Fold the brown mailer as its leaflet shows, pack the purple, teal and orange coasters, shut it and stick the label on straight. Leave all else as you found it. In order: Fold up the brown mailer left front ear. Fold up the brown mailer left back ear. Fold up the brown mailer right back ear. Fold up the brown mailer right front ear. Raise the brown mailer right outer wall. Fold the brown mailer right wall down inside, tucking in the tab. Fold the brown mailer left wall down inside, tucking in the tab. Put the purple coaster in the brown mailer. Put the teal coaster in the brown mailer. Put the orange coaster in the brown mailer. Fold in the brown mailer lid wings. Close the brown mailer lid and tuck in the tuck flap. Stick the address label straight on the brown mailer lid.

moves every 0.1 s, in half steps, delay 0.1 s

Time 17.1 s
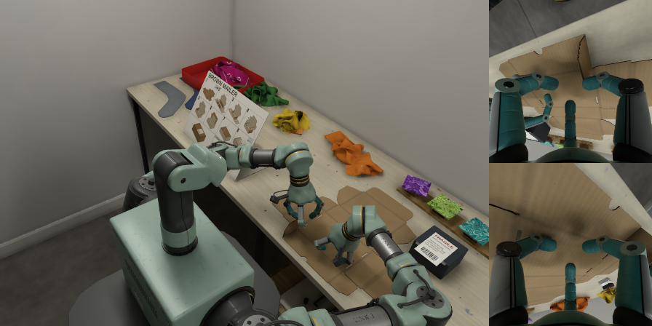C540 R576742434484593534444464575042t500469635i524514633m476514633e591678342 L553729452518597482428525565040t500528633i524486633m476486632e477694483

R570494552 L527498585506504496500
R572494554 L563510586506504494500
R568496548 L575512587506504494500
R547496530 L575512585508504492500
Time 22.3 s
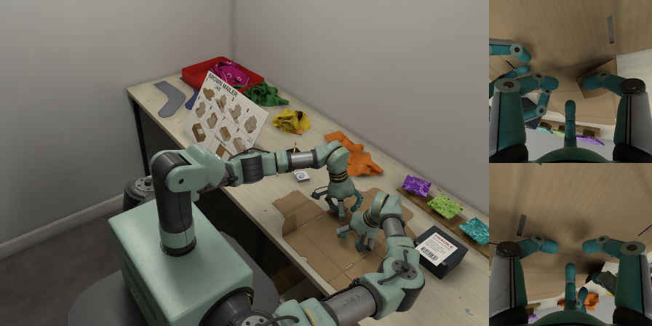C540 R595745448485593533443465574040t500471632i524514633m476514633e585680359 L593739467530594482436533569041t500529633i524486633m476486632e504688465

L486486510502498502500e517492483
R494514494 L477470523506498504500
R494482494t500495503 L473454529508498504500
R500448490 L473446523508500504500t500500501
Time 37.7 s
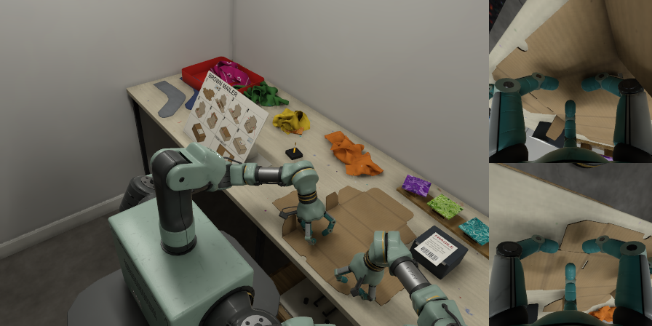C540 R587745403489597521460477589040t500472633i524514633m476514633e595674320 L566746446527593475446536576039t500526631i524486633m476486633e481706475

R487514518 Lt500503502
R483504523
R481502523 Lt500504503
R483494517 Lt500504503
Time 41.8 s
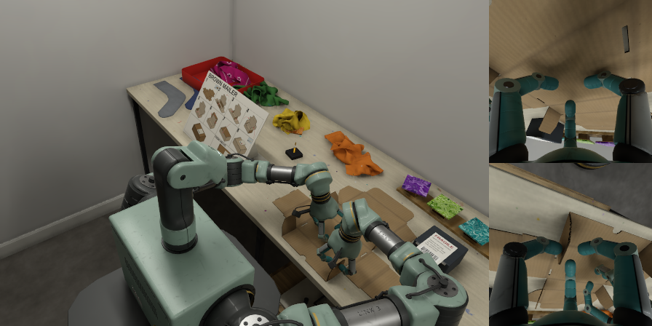C540 R575737414499600510457491590025t500478633i517510633m483510633e593665340 L579743451531595492445524580042t500530634i524486633m476486633e491698472

Rt500504500i495497500m505497500 L524536511512498496500t500499499e531492477
Rt500505500i495497500m505497500 L508536504
Rt500505500i495497500m505497500 L498526500
Rt500505500i495497500m505497500
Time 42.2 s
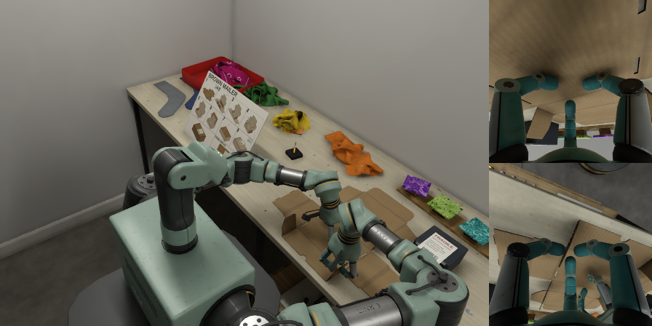C540 R576737411503600505456496590013t500483633i512507633m489506633e593663340 L586747454533594503444517581040t500528632i524486632m476486633e496693470

R500502500t500505499i495497499m505497499 Lt500501502
Rt500500499i495497499m505497499
Rt500502498i497499498m503498497 Lt500502502
Rt500506496i494497494m507495494 Lt500502503i501501502
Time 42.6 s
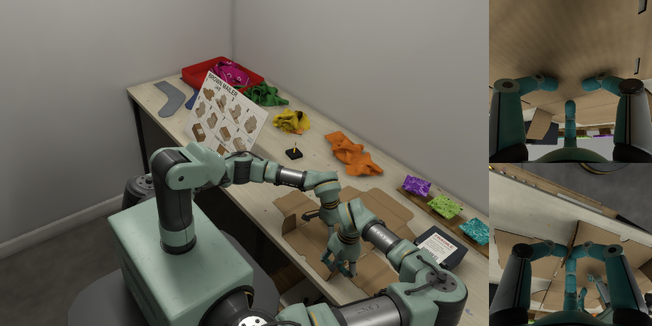C540 R576737411503600505456496590004t500487633i507504633m493504633e593663340 L586747454534594503445517582040t500527631i524485631m476486633e496693470

Rt500510494i489495490m511493490
Rt500510494i489494490m512493489 Lt500503503i501501503
Ri489494491m512492490
Rt500509494 Lt500503504i502501503
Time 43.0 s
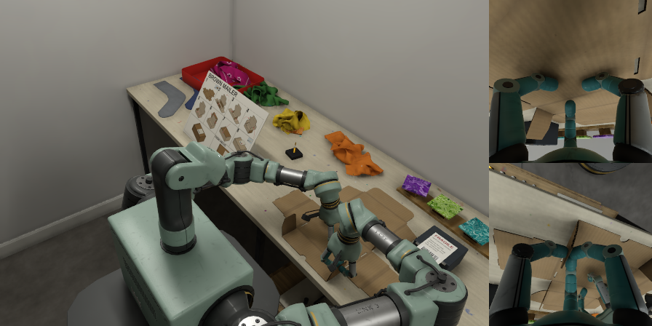C540 R576737411503600506456496590001t500488632i506503632m495504632e593663341 L586747454533594503445517582040t500527631i524486632m476486633e496693470

hold
R498500502498500498500 Lt500503504
R502500514488500492500 L496520498
R505496526478496485500
R511496536475492483500 Lt500504503
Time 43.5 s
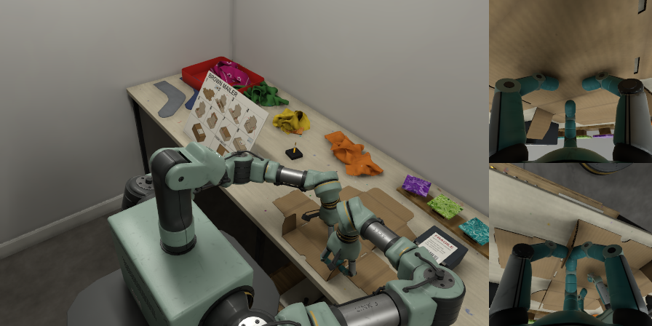C540 R576737412504600504456498590001t500488632i506503632m495504632e592663342 L586747454533594504444517581040t500528632i524486632m476486633e496693470

R517498537478488485500i488494491
R525502533488486492500 Li503500502
R531504529496486498500
R535508525504488502500 Lt500504504i505500502
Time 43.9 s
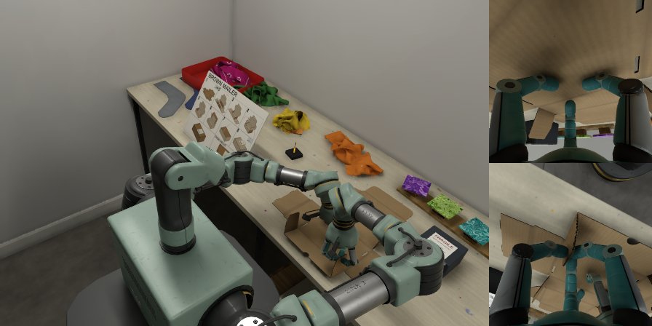C540 R579736417513599491450514585001t500488632i507503632m496504632e587658355 L586747455534594504445516582039t500527632i523486633m476486633e497693470

R535514521510492506500 Lt500505504
R535520517514498508500
R536524515514504508500 Li506500502
R534530511514510508500
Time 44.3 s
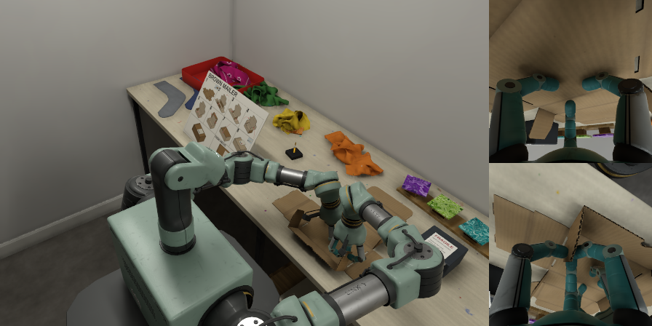C540 R584736421510599495446509584001t500488632i507503632m496504632e587659355 L586747455534594504445516582039t500528632i523486633m476486633e497693470

R532534509512512508500
R530538507510512506500 Li507500502
R524538507506510504500t500509495 Lt500506504
R514530504504508502500
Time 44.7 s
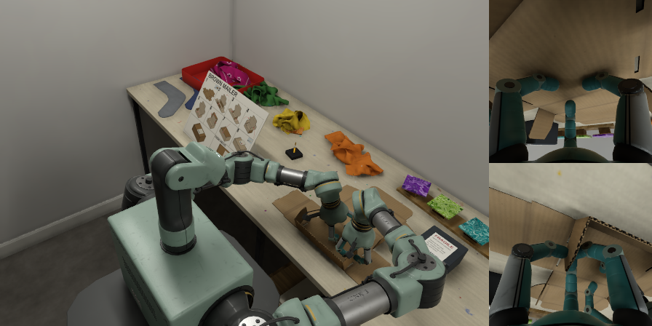C540 R591741424505600502451500587001t500488631i507503632m496504632e589664352 L586747455534594504444516582039t500528632i523486632m476486633e496693470

R504520500 Li507500503
hold
hold
hold
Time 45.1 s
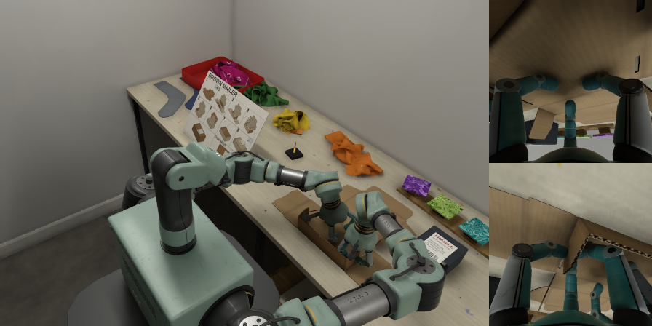C540 R592743424504600503454499589001t500488631i507503632m496504632e589667352 L586747454534594504444516582040t500528632i524486632m476486633e496693470

R490492496500496500500t500505498i494497496m506496496 Li507499503
R484478491498494498500t500501500i499500500m501500500
R477466483500498500500t500498500i501501500m499501500
R477462477502506500500t500497500i502502500m497501500 Li508499503
R483450477504510504500t500496499i503502499m497502499
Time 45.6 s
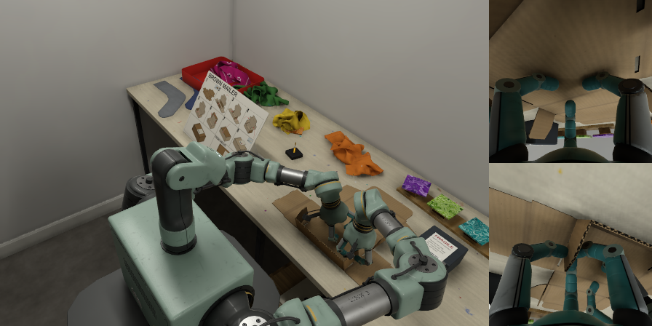C540 R590740423505600503452500588003t500487632i508504633m495505633e589664351 L586747455534594504444516582040t500528632i524486632m476486633e496693470

R493438480504508504500t500491501i508505500m490505500 Lt500506505
R519440475508500506500t500484500i515509500m483509500
R547452466512492506500t500487501
R580476451516482509500t500494500i510506500m489505500
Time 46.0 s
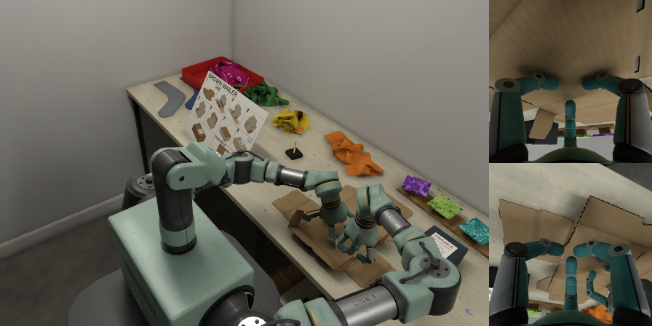C540 R589730419503600506456496590021t500478632i515508632m486509633e591659345 L586747454534594504444516582040t500528633i525486632m476486633e496693470

R600496443518476509500 Lt500507504i507499503
R604520437518474507500
R596542435516478505500
R576570439510486502500
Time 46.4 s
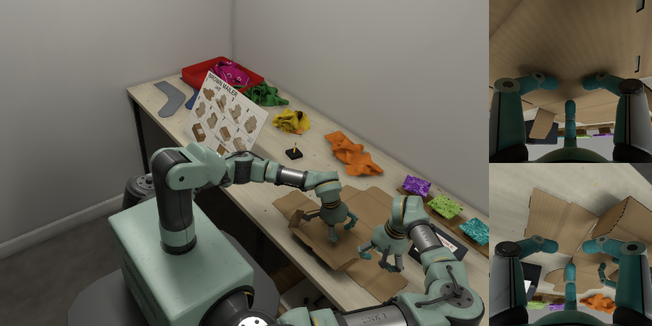C540 R605727411497599516445485582040t500472632i524514632m476514633e595660330 L586747454534594504444516582041t500528633i525487632m476486633e496693470

R554586444 Li507498504
R527568463
Li506497504
hold
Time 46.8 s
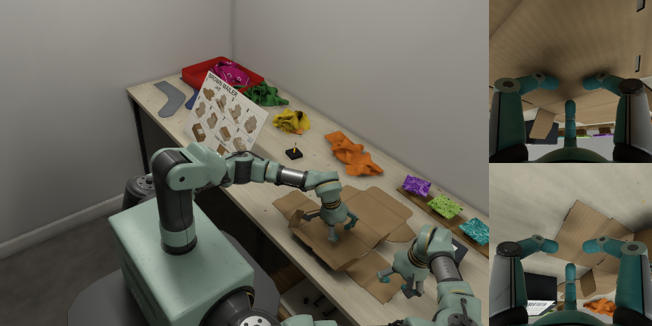C540 R616740401494598520441480578041t500472632i525514632m476514633e596669321 L586747454534594504444516582041t500529633i525487632m476486633e496693470

R496502500
hold
hold
Li506496504
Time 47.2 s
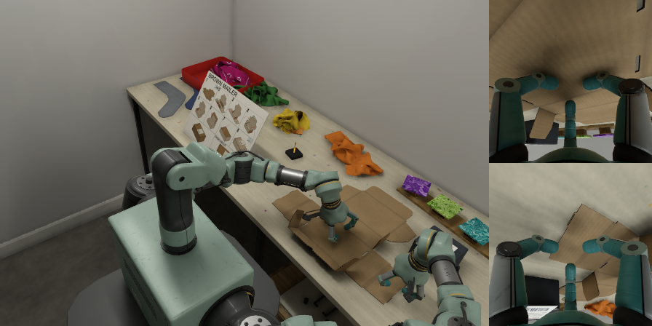C540 R617741400494598520441481578041t500472632i525514632m476514633e596669321 L586747454534594504445516582041t500529633i525487633m476486633e496693470

R496500502 Lt500506504
hold
hold
R496500502
Li505496504
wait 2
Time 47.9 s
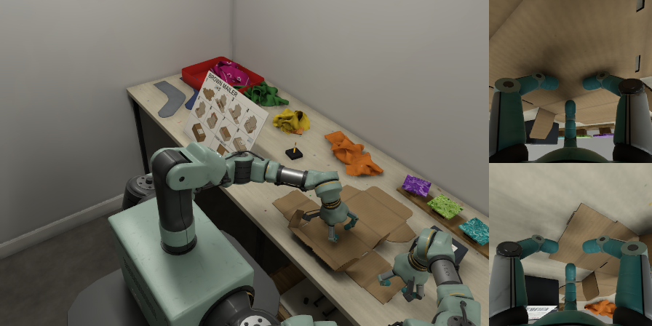C540 R617741401494598520441481578041t500472632i525514632m476514633e596669321 L586747454534594504445516582041t500528633i525486633m476486633e496693470

R494514500
R494526500 Li505495503
R492534500
R494532500
R494528500
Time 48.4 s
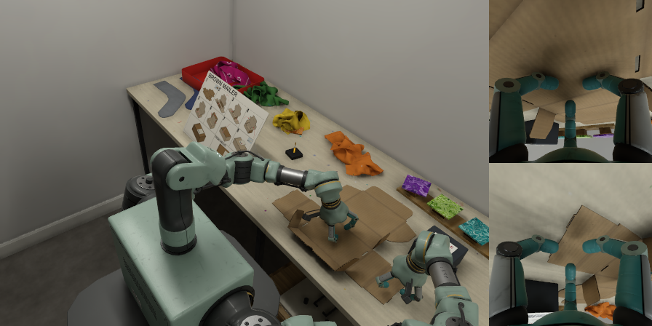C540 R616744401494598520441481578041t500472632i525514632m476514633e596671322 L586747454534594504445516582041t500528633i525486633m476486633e496693470

R496526502
R492516508 Lt500506503
R488508512
R483504515
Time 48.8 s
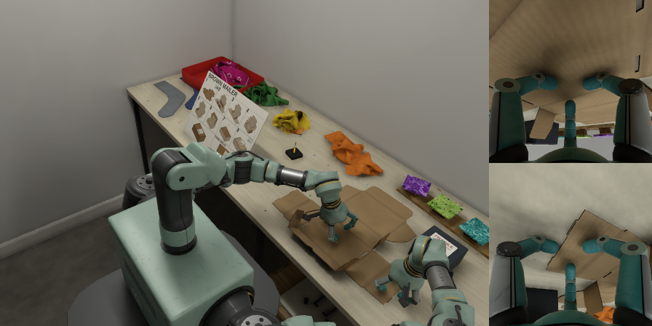C540 R616748401494598520441481578041t500472632i525514632m476514633e595674322 L586747454534594504445516582041t500528633i525486633m476486633e496693470

R481504517
Rt500500501
Rt500502501
R490506508502498504500t500504500
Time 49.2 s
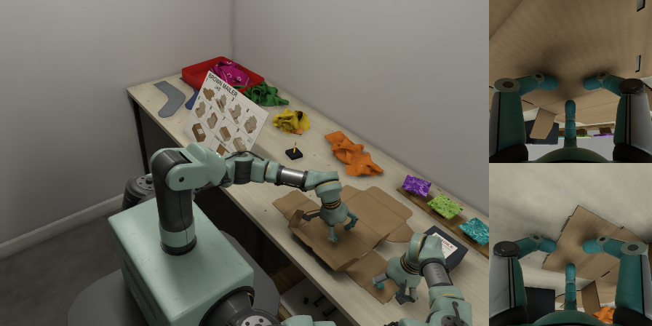C540 R615748403495598520441481579043t500469632i525514632m476514633e595674324 L586747454534594504445516582041t500529633i525486632m476486633e496693470

R490506506506498506500t500505500
R490504506514498512500t500506500 Lt500505504i504496504
R490502504525498519500t500507500
R492498504533498525500t500508499
